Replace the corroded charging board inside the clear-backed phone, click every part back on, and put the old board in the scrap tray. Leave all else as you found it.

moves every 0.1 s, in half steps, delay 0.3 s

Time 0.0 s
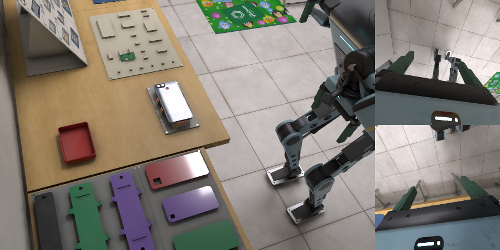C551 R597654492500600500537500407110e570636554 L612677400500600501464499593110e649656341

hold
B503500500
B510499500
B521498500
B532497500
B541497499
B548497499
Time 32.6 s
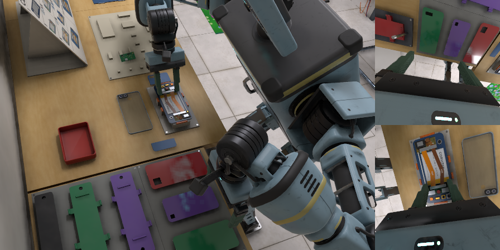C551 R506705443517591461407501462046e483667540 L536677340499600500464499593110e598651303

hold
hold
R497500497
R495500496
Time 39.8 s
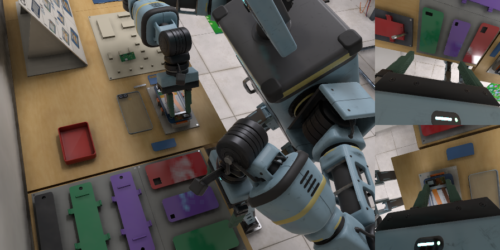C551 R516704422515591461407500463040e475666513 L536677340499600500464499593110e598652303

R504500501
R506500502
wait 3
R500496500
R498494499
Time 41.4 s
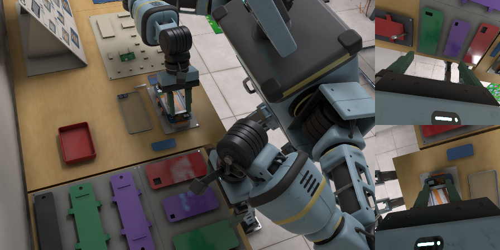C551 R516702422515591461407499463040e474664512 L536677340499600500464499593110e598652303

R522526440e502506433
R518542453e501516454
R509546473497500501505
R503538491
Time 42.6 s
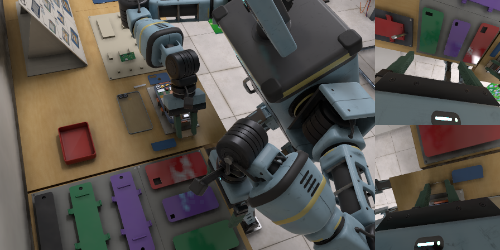C551 R522711408515590460407499463044e475669496 L536677340499600500464499593110e598652303

R500498500498500499500
R502500494489500494500
R503500491480502491500
R503502491474504489500
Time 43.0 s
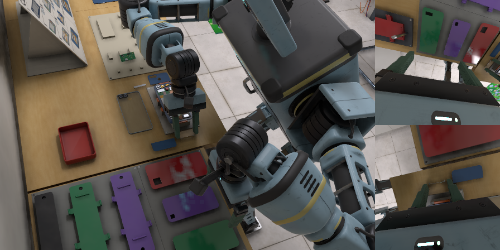C551 R522710408515590460407499463046e475669496 L536677340499600500464499593110e598652303

R503504492474502489500
R501504496483500494500
R501504498
R501506498
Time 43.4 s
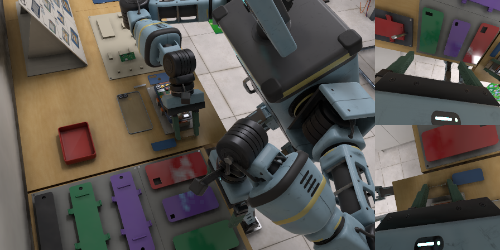C551 R522711406521581445407500464046e475676504 L536677340499600500464499593110e598652303

hold
hold
R502504501
R502502501500502500490
hold
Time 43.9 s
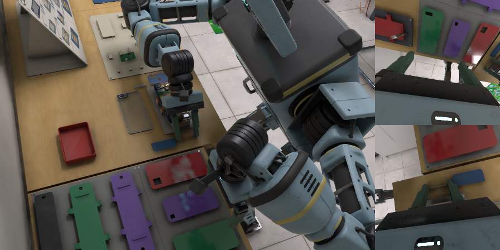C551 R522711406522579442407500464046e476678506 L536677340499600500464499593110e598652303

hold
hold
R499502497502500501500
R498500499506500502500
R500500500511500504500
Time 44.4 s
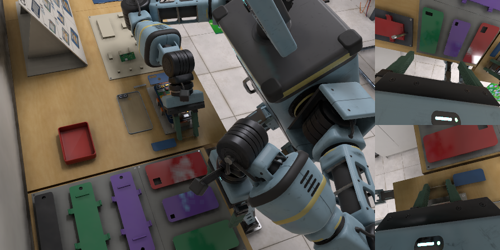C551 R523711406522578442406500465040e476678506 L536677340499600500464499593110e598652303

R502498501520500509500
R500496500528498512500
R500494500532498513500
R500492500534500512500e503446434
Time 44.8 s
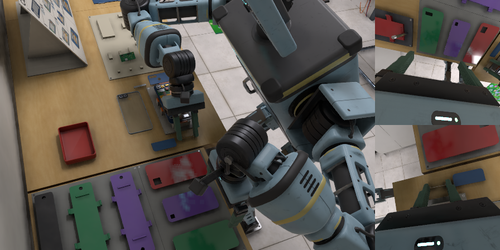C551 R523711406519584449406500465040e475674501 L536677340499600500464500593110e598652303

R499490502534500512500e507446437
R499488504532500513500
R498490506532500513500
R497494508532500513500
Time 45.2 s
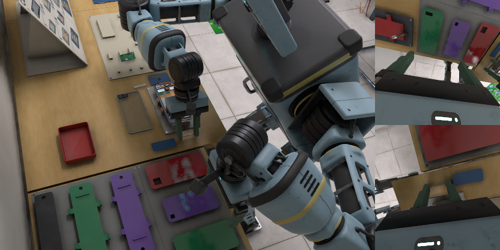C551 R522709406511595472407500464040e476663487 L536677340499600500464500593110e598651303

R497498508532500513500
R497502508532500513500
R498504506532500513500
R499506504532498513500
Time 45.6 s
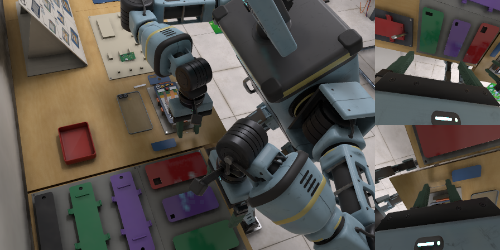C551 R522708408500600498407499464040e479656475 L536677340499600500464500593110e598652303

R499508502532498511500e531470445
R499508502532500511500e538458443 Le500502500
R500506500532500513500e543462443
R500502500530500512500
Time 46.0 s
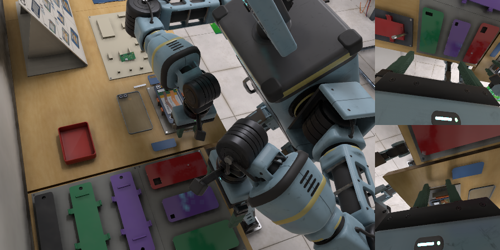C551 R521710408491597523407500463040e485651463 L536677340499600500464500593110e598652303

R500500500518500508500
R500502500
R500504500
hold
